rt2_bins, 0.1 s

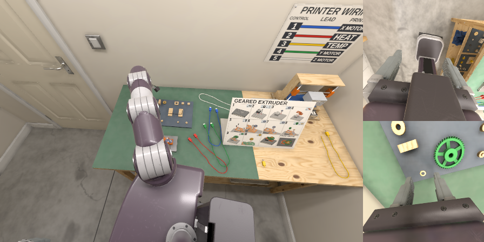R 299 -682 906, -1 1 -100, 0 100 1, 46. L 388 145 1072, 0 0 -100, 0 -100 0, 94. Base. Head -79 58. Camera -45 -71 1699, 10 -52 -85, -98 -18 0

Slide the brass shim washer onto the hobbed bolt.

0 128 128 126 128 128 128 130 128 128 128 128 128 128 0 128 128 128 128 128
